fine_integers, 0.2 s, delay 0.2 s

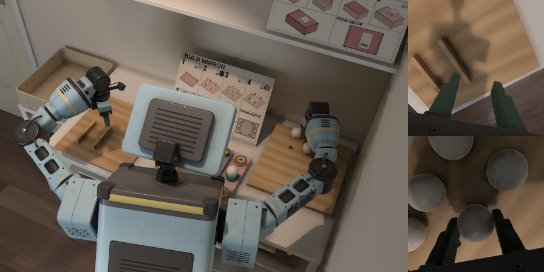R 629 -479 58, 0 -1 -100, -89 -46 1, 44. L 525 337 173, 1 0 -100, -87 -49 -1, 43. Base. Camera -674 -225 1470, 67 9 -74, 16 -99 2
62925,-47901,5775,26779,-16193,51,4366,52495,33658,17333,-27112,15760,-73,4255,0,0,0

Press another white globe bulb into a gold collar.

60930,-42552,11175,26777,-16181,19,3369,52448,33701,17320,-27112,15760,-80,4255,-1,7,0
